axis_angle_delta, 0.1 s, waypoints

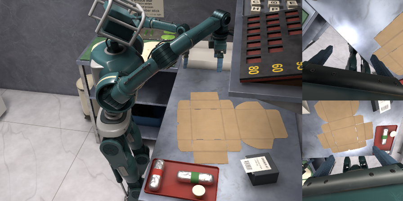R 495 -76 1329, 0 0 -100, 0 -100 0, 110. L 335 391 1038, -9 -11 -99, 44 -89 6, 110. Base. Camera 314 -1338 2128, -8 78 -62, 100 5 -6

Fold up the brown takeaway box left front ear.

right position: 0.0 0.0 0.0
left position: 1.3 -5.4 -4.1; rotation: -0.04 -0.04 -1.00 2.1
base: 0.0 0.0 0.0
